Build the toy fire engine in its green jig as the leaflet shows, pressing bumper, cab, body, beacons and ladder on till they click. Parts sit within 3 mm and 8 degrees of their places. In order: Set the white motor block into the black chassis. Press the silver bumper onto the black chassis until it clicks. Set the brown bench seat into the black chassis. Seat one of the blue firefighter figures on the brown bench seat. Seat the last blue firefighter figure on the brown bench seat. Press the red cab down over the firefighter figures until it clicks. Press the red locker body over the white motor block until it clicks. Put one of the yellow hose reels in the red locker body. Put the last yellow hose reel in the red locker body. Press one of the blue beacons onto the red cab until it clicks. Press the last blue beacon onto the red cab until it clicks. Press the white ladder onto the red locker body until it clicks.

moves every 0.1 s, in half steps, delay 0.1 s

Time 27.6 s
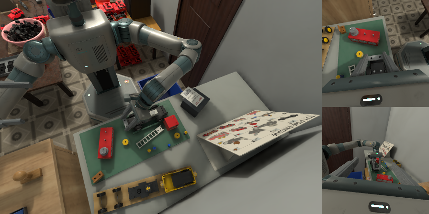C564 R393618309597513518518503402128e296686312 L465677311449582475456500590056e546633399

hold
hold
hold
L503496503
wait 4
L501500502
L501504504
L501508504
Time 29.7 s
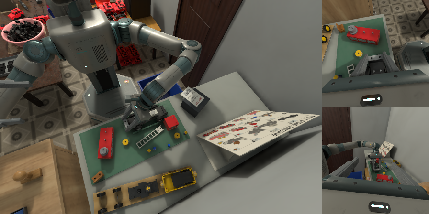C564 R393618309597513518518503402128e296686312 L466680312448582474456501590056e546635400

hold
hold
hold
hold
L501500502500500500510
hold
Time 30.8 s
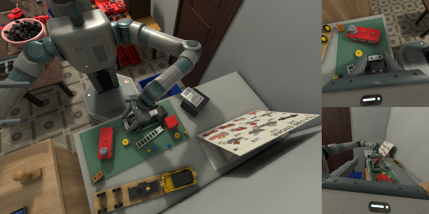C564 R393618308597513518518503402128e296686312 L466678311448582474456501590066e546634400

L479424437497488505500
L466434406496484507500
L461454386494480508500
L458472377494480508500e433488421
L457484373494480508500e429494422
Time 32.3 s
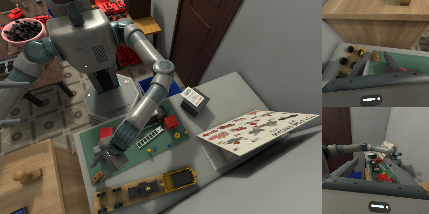C564 R393618308597513518518503402128e296686312 L443678253450573453432500573066e510638363

hold
L501500502
hold
hold
L493518496500500500476
L485536492
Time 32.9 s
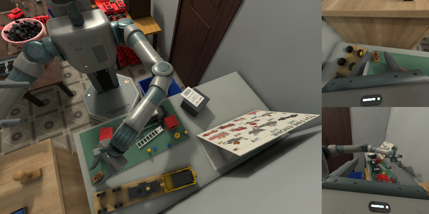C564 R393618309597513518518503402128e296686312 L443679253450572452431500573066e510639363

L482546488
L484542488
L492526492
L496512499
hold
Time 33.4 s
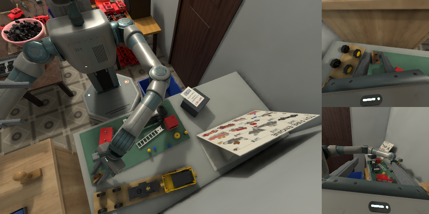C564 R393618308597513518518503402128e296686312 L440687250450572453431500573042e507643361

hold
hold
L501498502500500500460
hold
hold
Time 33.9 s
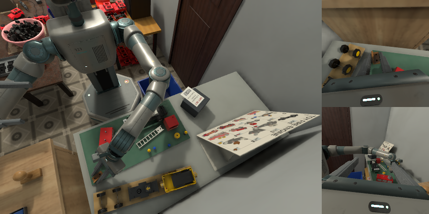C564 R393618309597513518518503402128e296686312 L440688250450572452431500573026e507643361

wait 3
L501494504
L504474507498496501500
L508450512500490500500
L520426530500478500500
L533414551500466500500
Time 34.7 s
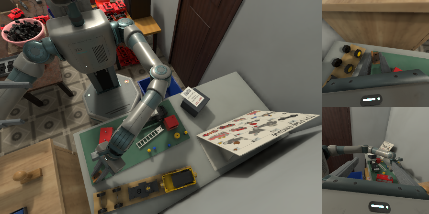C564 R393618308597513518518503402128e296686312 L441682251453572450428500569026e509638363

L542418571500458500500e563390566
L547430583500454500500
L551444590501454502500
L554454593501454502500
L557462594501452502500
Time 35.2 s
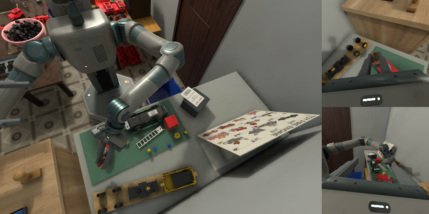C564 R393618309597513518518503402128e296686312 L450668267471572437410501543026e522615378

L557466596502452501500
L557472596502452501500
L557478596502452501500e519440561
L557484596500452500500e513446557
L558488598500452500500e510452551
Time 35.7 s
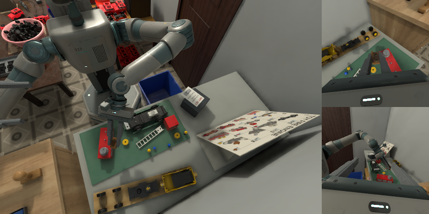C564 R393618309597513518518503402128e296686312 L462663287493572431401500510026e527601392

L558494598502452499500e508460545
L558500598502452499500e504466538
L557510596502452499500e502472531
L554518593502452499500e500476523
L549530582502454499500e496486507
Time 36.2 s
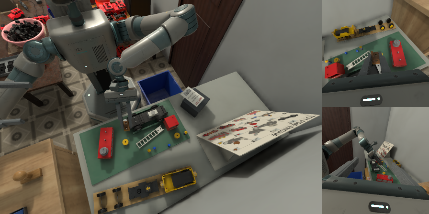C564 R393618309597513518518503402128e296686312 L473663305514572432402500480026e529595400

L541538568502460499500e493494496
L530544548502468499500e491504484
L517542531500478500500e492510477
L509530516
hold
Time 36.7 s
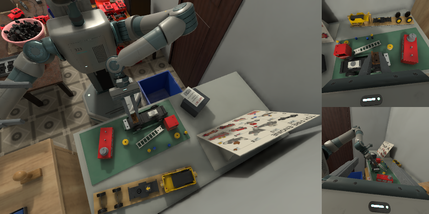C564 R393618308597513518518503402128e296686312 L479671316530572437410500457026e528594399

L502504506
hold
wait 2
L501500502
L502502501
L502508501
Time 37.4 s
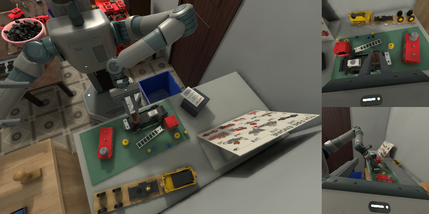C564 R393618309597513518518503402128e296686312 L479672316530572438410500456026e528594399

L502510501
L502512501
L501512502
L501514504
L501514504
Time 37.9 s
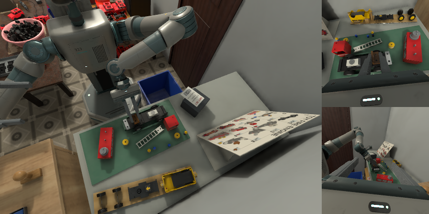C564 R393618309597513518518503402128e296686312 L480675316530572438410500456026e528596398

L501514504
L501514502
L501512502
L501512502
L501510504
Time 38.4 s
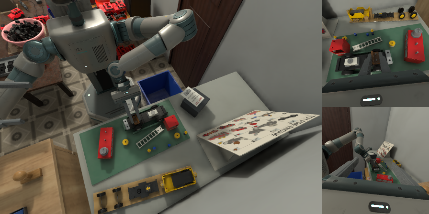C564 R393618309597513518518503402128e296686312 L480678316530572438410500456026e529598396

hold
hold
L501502502
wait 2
L501500502500500500510e496496499
L501498502500500500507
hold
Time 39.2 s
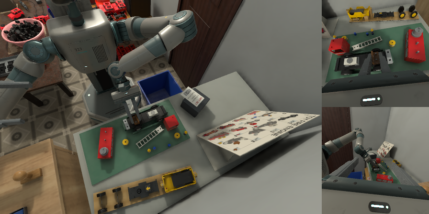C564 R393618309597513518518503402128e296686312 L480679316530572438410500456036e528598396

L501492502
L501474502500498500500
L503452495500494500500
L514432474500484500500
L527428447500472500500e461466486
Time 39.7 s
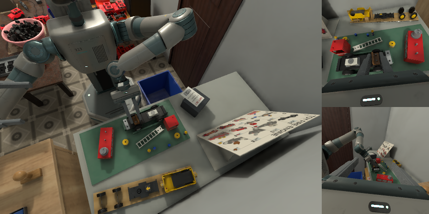C564 R393618309597513518518503402128e296686312 L480674316532572438411500455033e527595397

L537448424501462502500e450480462
L545474407501458502500e442498439
L550504400501456502500
L551524397501454502500
L549536404500456500500
